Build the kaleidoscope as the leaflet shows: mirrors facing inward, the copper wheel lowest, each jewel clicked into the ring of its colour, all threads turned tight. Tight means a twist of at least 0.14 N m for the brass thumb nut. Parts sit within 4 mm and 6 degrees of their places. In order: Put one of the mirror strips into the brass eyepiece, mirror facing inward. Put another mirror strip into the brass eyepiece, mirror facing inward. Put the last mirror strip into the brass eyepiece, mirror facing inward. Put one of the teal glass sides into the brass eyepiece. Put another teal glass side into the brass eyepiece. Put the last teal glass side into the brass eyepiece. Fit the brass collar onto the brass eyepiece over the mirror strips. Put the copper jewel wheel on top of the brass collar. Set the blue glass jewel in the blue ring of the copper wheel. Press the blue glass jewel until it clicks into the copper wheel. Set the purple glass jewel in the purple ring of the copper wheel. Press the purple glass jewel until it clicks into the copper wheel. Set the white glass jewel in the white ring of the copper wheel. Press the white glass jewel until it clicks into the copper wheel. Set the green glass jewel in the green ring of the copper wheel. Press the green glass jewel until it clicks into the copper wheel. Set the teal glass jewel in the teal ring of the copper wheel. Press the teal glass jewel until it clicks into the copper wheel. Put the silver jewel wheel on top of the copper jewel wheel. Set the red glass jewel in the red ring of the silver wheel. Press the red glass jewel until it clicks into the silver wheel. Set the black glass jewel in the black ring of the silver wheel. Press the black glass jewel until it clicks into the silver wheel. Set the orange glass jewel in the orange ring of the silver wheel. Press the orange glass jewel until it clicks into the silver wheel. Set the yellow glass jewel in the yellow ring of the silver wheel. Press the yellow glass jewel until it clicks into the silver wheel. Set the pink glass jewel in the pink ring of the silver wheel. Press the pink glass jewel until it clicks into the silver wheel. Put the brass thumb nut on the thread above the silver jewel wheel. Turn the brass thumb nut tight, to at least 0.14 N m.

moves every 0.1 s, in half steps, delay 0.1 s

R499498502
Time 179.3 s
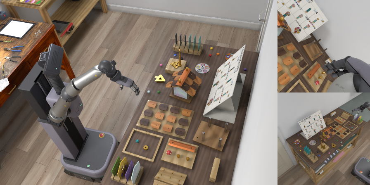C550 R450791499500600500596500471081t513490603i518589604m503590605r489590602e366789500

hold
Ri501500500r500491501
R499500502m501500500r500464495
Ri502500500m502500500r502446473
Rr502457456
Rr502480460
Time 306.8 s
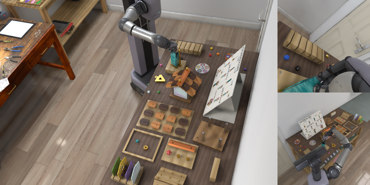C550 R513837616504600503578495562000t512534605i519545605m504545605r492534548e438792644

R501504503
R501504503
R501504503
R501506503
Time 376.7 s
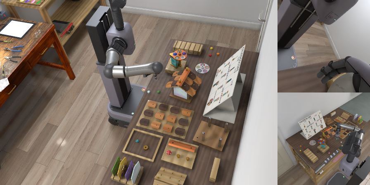C550 R480854575501600500486500599028t513519604i520559606m505559606r492534555e413813557

R444568454
R462560468
R479542484
hold
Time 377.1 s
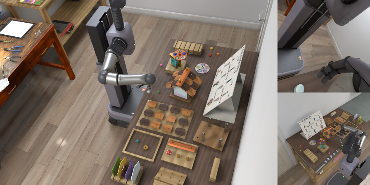C550 R468867565500600500486500599028t513519604i520559606m505559606r492534555e402823556

hold
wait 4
R502498501
hold
hold
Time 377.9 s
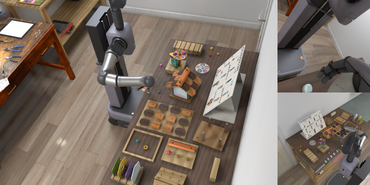C550 R467869565500600500486500599028t513519604i520559606m505559606r492534555e402824556

hold
R501520503
R501538503
R499546502
R499538502
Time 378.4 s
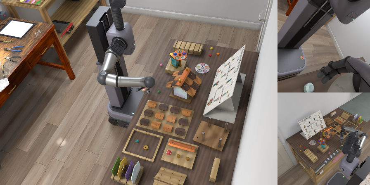C550 R467873565500600500486500599028t513519604i520559606m505559606r492534555e402824556

R499524502
hold
hold
hold
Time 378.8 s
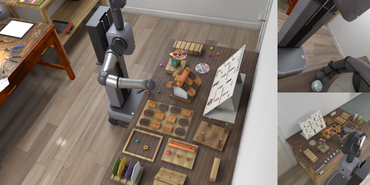C550 R467877565500600500486500599028t513519604i520559606m505559606r492534555e402824556

Rt500504500i500495500m500495500
Rt500505500i500494500m500494500
Ri500494500m500494500
Rt500504500i500494500m500494500
Rt500504500i500494500m500494500
